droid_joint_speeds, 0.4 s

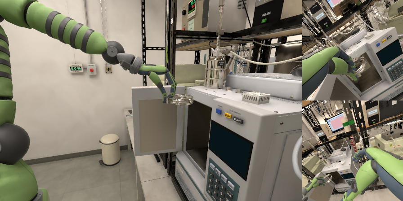R joints -38 -23 -1 108 -23 46 68, 415 -101 1504, 22 74 -63, 97 -26 4, 118, tips 15 -28 141, 23 110 144, 6 110 144. L joints 10 -11 8 128 -18 4 -3, 558 296 1236, 39 -5 -92, -91 11 -39, 6, tips 14 -29 146, 23 -49 144, 6 -51 144. Torso joints 522. Camera 368 -194 1363, 24 94 -25, 97 -26 -1

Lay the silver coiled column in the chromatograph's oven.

[0.00, 0.00, 0.00, 0.00, 0.00, 0.00, 0.00, 0.00, 0.000, 0.000, 0.000, 0.000, 0.000, 0.000, 0.000, 0.000, 0.000, -0.10, 0.47, -0.37, 0.17, -0.22, -0.68, 0.00, 1.00, 0.004, -0.002, 0.000, 0.000, 0.000, 0.000, 0.000, 0.000, 0.000, 0.000]
